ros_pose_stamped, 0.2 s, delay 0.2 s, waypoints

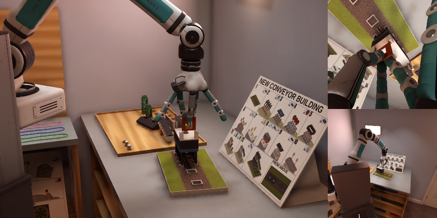R 327 -460 188, -3 3 -100, 78 63 0, 2, tips 0 -8 147, 102 -34 138, 6 7 149, -7 8 148, -102 -33 138. Base. Camera -912 -1141 661, 81 50 -30, 52 -85 -2
pose: {position: {x: 0.3266, y: -0.4597, z: 0.1877}, orientation: {x: -0.432, y: -0.901, z: -0.007, w: 0.018}}
gripper: {position: 0.0023}
thumb: {thumb_x: 0.0000, thumb_y: -0.0080, thumb_z: 0.1473}
index: {index_x: 0.1019, index_y: -0.0335, index_z: 0.1384}
middle: {middle_x: 0.0058, middle_y: 0.0070, middle_z: 0.1492}
ring: {ring_x: -0.0070, ring_y: 0.0077, ring_z: 0.1477}
little: {little_x: -0.1016, little_y: -0.0335, little_z: 0.1382}
base: {forward: 0.0000, left: 0.0000, turn_left: 0.000}

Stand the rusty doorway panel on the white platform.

pose: {position: {x: 0.3270, y: -0.4596, z: 0.1774}, orientation: {x: -0.432, y: -0.902, z: -0.008, w: 0.016}}
gripper: {position: 0.0000}
thumb: {thumb_x: 0.0000, thumb_y: -0.0043, thumb_z: 0.1458}
index: {index_x: 0.1060, index_y: -0.0345, index_z: 0.1349}
middle: {middle_x: 0.0010, middle_y: 0.0014, middle_z: 0.1456}
ring: {ring_x: -0.0030, ring_y: 0.0040, ring_z: 0.1449}
little: {little_x: -0.1015, little_y: -0.0335, little_z: 0.1383}
base: {forward: 0.0005, left: 0.0001, turn_left: -0.001}
